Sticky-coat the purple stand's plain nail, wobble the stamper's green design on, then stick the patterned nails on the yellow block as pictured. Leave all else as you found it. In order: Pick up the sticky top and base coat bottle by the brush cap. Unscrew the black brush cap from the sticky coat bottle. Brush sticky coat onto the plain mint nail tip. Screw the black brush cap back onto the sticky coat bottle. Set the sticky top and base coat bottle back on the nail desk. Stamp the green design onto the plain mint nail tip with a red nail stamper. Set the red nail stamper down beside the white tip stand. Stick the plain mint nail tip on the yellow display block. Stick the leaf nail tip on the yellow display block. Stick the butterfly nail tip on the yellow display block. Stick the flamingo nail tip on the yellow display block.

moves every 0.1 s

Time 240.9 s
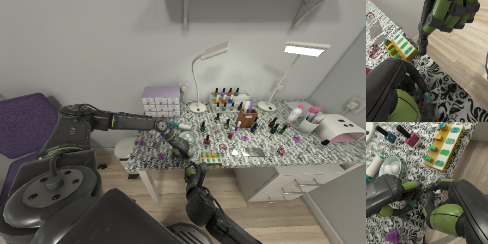C542 R500631318433539563572554544000t533578595i529610621m505540564r490537559l478537555e570626234 L497647337497600491403499524012t517473606i518434607m506457574r490460566l479461560e412568326 E531542

Li500504501
Lt499503500i500505500
Li501505500
Lt500501500i500501499
Lt501496499i501502498m500500499r500500499l500500499
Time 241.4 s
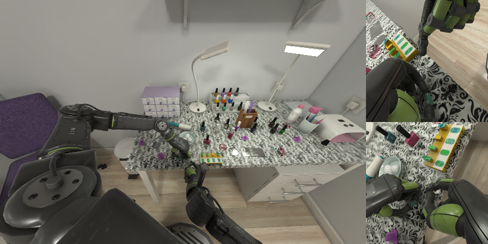C542 R500631318433539563572554544000t533578595i529610621m505540564r490537559l478537555e570626234 L497647337497600491403499523011t517474606i518439608m506457574r490460566l479461560e412568326 E531542

Lt501494499i501503498m500500497r500500497l501500497
L500499499i500503499
Li500504499m500500497r500500497l501500497
Lm500500497r500500497l501500497
L501498499m500500497r500500497
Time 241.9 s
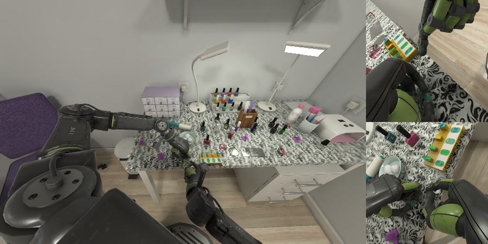C542 R500631318433539563572554544000t533578595i529610621m505540564r490537559l478537555e570626234 L497647337497600491403499524008t517470607i518438608m506457570r490460562l479461556e412568326 E531542

L501497499m500500497r500500497l500500498
L501495499
L501492499m500500497r500499498l500499498
L500491499
L500493499
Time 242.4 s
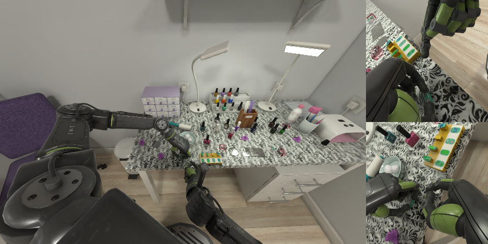C542 R500631318433539563572554544000t533578595i529610621m505540564r490537559l478537555e570626234 L497645337497600491403499523008t518470607i518438608m506457565r490460559l479460553e412567326 E531542

Lm500499499r500499499l500499499
hold
hold
Lt499498498r499499499
hold
hold
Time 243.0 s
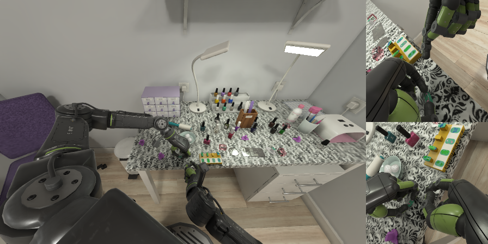C542 R500631318433539563572554544000t533578595i529610621m505540564r490537559l478537555e570626234 L497644337497600491403499523008t518470607i518438608m506456564r490458557l478459552e411567326 E531542

R510493502499489499500 L507482505500495500500
R519487505498478497500 L515465512500490500500e501487503
R524484507498474497500 L523455518500485500500e505483506
R525485508497473497500 L528453521500481501500
R531486509497473497500 L531454522500476501500
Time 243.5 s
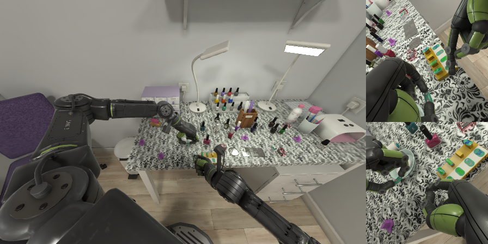C542 R508625320417544534554553565000t533578595i529610621m505540564r490537559l478537555e590614240 L506627345498600491400498502008t518470607i518438608m506456564r490458557l478459552e414560328 E531542

R537488511497474497500 L532459520500473500500
R546492513497475497500 L531469514500472500500
R553494514498476497500 L529479509500472500500
R557496515498478497500 L528487505501471500500
R555498514498480498500 L526493503501471500500
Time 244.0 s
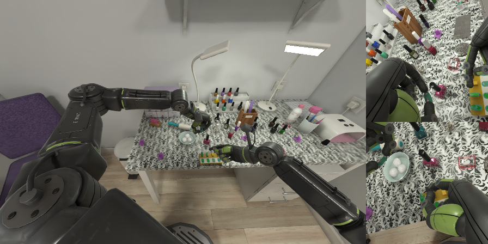C542 R533621327413549492524554580000t533578595i529610621m505540564r490537559l478537555e608592244 L522612353502600492413498451008t518470607i518438608m506456564r490458557l478459552e425555334 E531542

R549501511499484499500 L525498500500471499500
R540505507500489499500 L524501498500471499500
R514511500500494499500 L521506495500471500500e536501510
R491513496e496505502 L519510491500470500500e539504508
R487509495e496504500 L514518486501471500500
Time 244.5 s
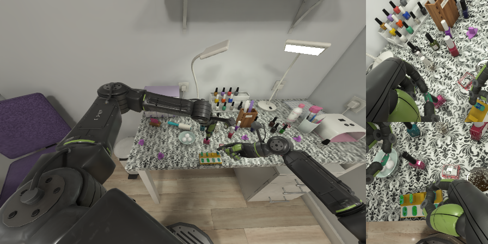C542 R546626329417550476509555583000t533578595i529610621m505540564r490537559l478537555e608590246 L535615352507600496456499410008t518470607i518438608m506456564r490458557l478459552e443556340 E531542

L510527481501471500500
L505538474500471500500
L501543471500473500500
L500539479500482500500
L500531490500491500500
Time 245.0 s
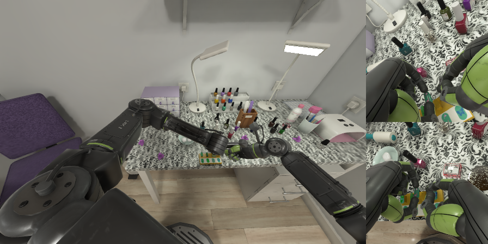C542 R546627329417550476510555583000t533578595i529610621m505540564r490537559l478537555e607591246 L537636340508600500498500400008t518470607i518438608m506456564r490458557l478459552e461570339 E531542

L499517496e506508498
R499499499
hold
hold
hold
R499500499 L501502499500499500500
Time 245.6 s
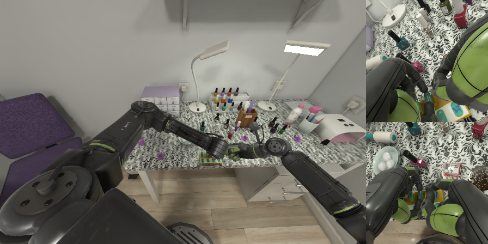C542 R546626329417550476510555583000t533578595i529610621m505540564r490537559l478537555e607591246 L537638340508600500499500400008t518470607i518438608m506456564r490458557l478459552e463572339 E531542

R497502498 L502504499500498500500
R493503497 L501504499
R490502496 L500503499t498499499i501505497
R489501496
R491501497 L499501499
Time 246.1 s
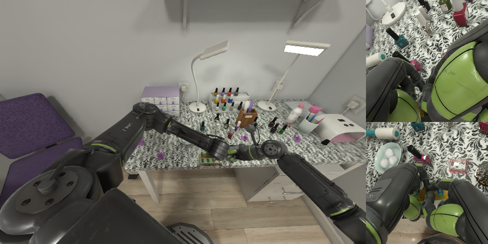C542 R542628328417550476510555583000t533578595i529610621m505540564r490537559l478537555e607592246 L538640340508600500501500400008t517470607i518438608m506456564r490458557l478459552e464573338 E531542

R495502498
R498503499
R499503499
Lt499499499i501504498
Ri499500500 Li500501500
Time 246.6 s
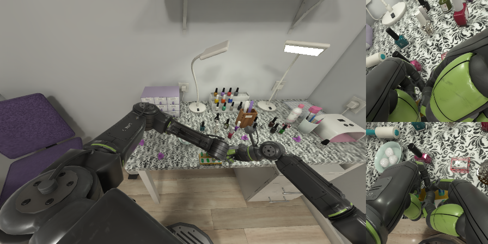C542 R541629328417550477510555583000t533578595i530608621m505540564r490537559l478537555e606593246 L538640340508600500501500400008t517470606i518438608m506456564r490458557l478459552e464573338 E531542

R499501499 Lt500501500i500499500
Lt500504500i500497500
Ri498502500 Lt499506502i499495500
Lt500506500i499491500m500501504r500501504l500501503
Ri498502500 Lt500503500i499494500m500500506
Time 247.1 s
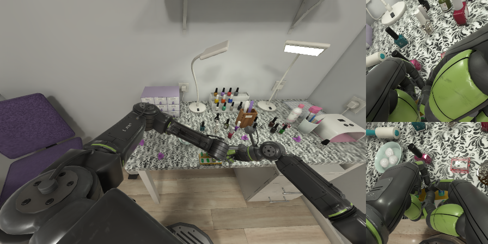C542 R541629328417550477510554583000t533578595i529608622m505540564r490537559l478537555e606593246 L538641340508600500501500400018t517476607i517431607m506457566r490459559l478460554e464574338 E531542

Ri498503499 Lt500501499m500500506
Lm500500506r500500502l500500502
R499500499 L500497500r500500502
R500498499i498503499 L500494500l501500502
R504494500i498504499 L499490499m500500501r500500502
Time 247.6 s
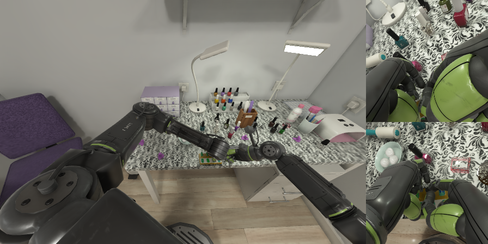C542 R541629327417550477510555583000t533578595i528610621m505540564r490537559l478537555e606593246 L538639340508600500501500400018t517477606i517429607m506457574r490459563l478460557e464573338 E531542

R511490502i498503499 L499486499r500500502l500500502
R518488504i500499500 L500486499r500500502l500500502
R520488505i501498500 L500488499
R513492503 L500492499r500501501
Lr500501501l501501501
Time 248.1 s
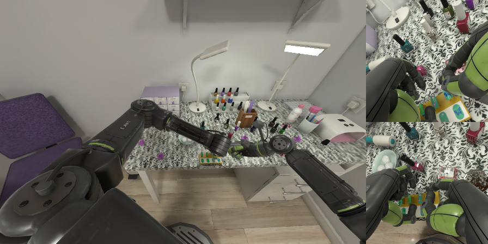C542 R549624330417550476510555583000t533578595i528610621m505540564r490537559l478537555e608590246 L538634340508600500501500400018t517477606i517429607m506457574r490460565l478460559e463571339 E531542

R500499499 L499499499
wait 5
R499499499
hold
hold
R503481494 L483483500
R506463487 L465468500e466479505
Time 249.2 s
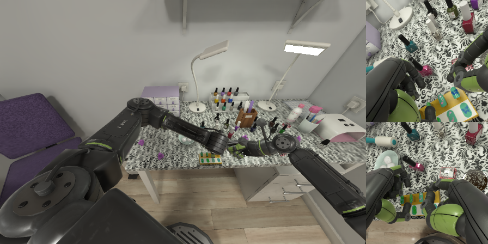C542 R550619328417550477510555583000t533578595i528610621m505540564r490537559l478537555e609589245 L533629340508600500501500400018t517477606i517429607m506457574r490460566l479461560e460569339 E531542

R502453480500500500500 L455463500e456475503
R496453474 L453466500
R495453472e516478488 L452466500
R495457474 L456469500500500501500
R497472484 L473480500
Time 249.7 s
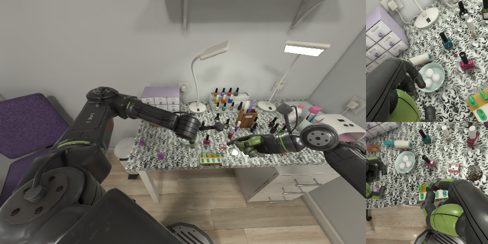C542 R549595315417550477510555583000t533578595i528610621m505540564r490537559l478537555e618578239 L509612340508600500501500400018t517477606i517429607m506457574r490460566l479461560e434558338 E531542

R499490494
hold
L501500499
hold
hold
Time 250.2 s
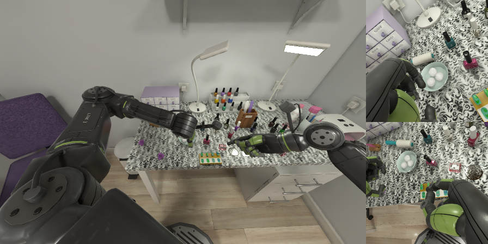C542 R549594315417550476510555583000t533578595i528610621m505540564r490537559l478537555e618577238 L508612340507600500501500400018t517477606i517429607m506457574r490460566l479461560e431557337 E531542

hold
hold
hold
hold
hold
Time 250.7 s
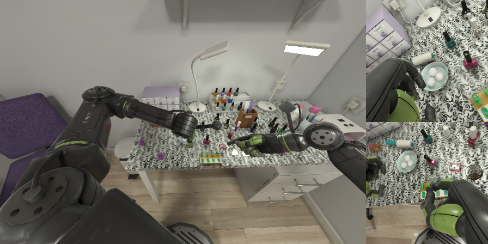C542 R549594315417550476510555583000t533578595i528610621m505540564r490537559l478537555e619577238 L508612340507600500501500400018t517477606i517429607m506457574r490460566l479461560e431557337 E531542

hold
hold
hold
hold
hold
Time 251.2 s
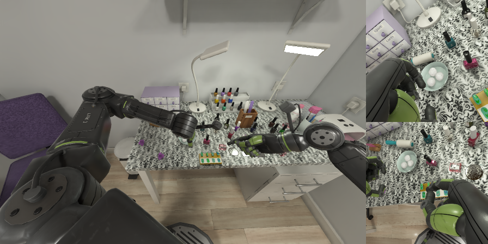C542 R549594315417550476510555583000t533578595i528610621m505540564r490537559l478537555e619577238 L508612340507600500501500400018t517477606i517429607m506457574r490460566l479461560e432557337 E531542

done
